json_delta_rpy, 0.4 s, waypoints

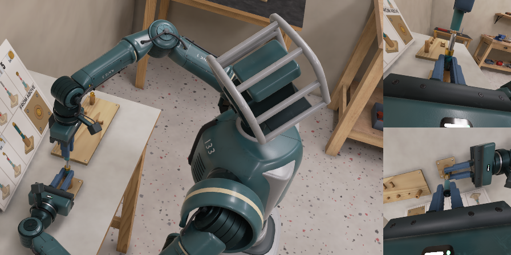R 489 40 1047, -1 -1 -100, -1 100 -1, 14. L 489 45 950, 1 -100 0, -100 -1 0, 14. Base. Camera 112 881 2048, 6 -73 -68, -95 -24 18

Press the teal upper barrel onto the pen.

{"right": {"position": {"x": -0.1, "y": -0.6, "z": -2.2}, "rotation": {"roll": 0.0, "pitch": -0.1, "yaw": 0.0}, "grip": 0.00}, "left": {"position": {"x": 0.0, "y": 0.1, "z": 0.0}, "grip": 0.00}, "base": {"forward": -0.1, "left": -0.1, "turn_left": 0.0}}
